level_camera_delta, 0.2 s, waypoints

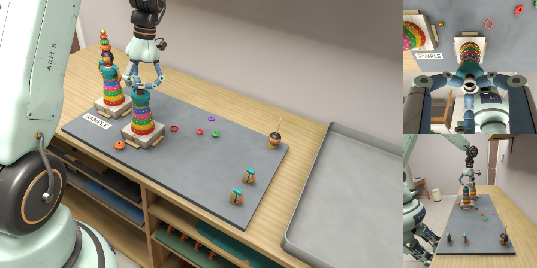R -151 469 719, -12 98 -19, 49 -11 -87, 26, tips 0 -21 131, 18 10 131, -19 10 131. Base. Camera 678, 4 67 75, 100 -7 0

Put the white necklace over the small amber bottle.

R499504498500500500485t500506496i490495494m509495495 B500500500
